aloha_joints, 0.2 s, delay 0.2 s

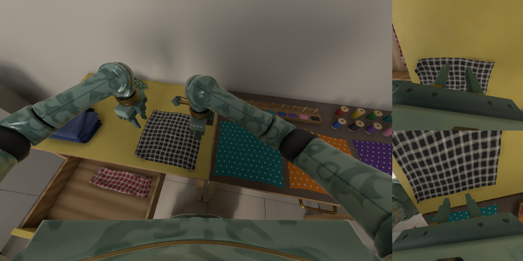R joints 58 9 -62 94 101 -138 42, 450 -14 825, -1 0 -100, 98 -21 -1, 37. L joints 63 40 -62 97 103 -117 157, 502 223 826, -1 0 -100, 93 -36 -1, 37. Torso joints 284. Base. Head 0 58. Camera 157 0 1305, 53 0 -85, 0 -100 0
[1.104, 0.697, -1.089, 1.690, 1.798, -2.048, 2.747, 0.34, 1.008, 0.152, -1.077, 1.632, 1.756, -2.415, 0.736, 0.34, 0.284, 0.000, 0.000, 0.000, -0.001, 1.011]

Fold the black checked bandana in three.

[1.172, 0.513, -1.074, 1.358, 1.721, -2.011, 2.607, 0.34, 1.035, 0.065, -0.956, 1.355, 1.581, -2.315, 0.435, 0.34, 0.284, 0.000, 0.000, 0.000, -0.001, 1.011]
